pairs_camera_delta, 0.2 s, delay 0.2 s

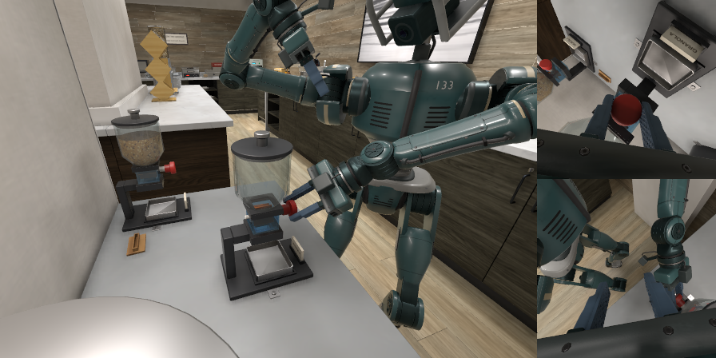R 120 -203 536, 55 79 26, -18 42 -89, 47. L 54 67 545, -79 50 35, 28 81 -51, 36. Base. Camera 461, 1 -90 -44

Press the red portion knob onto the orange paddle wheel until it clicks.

R: position x=+0 y=+0 z=+0 | L: position x=-12 y=+1 z=-4 rotation rx=+0.0 ry=-0.1 rz=+0.0 grip=-36 | base forward=+0 left=+0 turn_left=+0.0
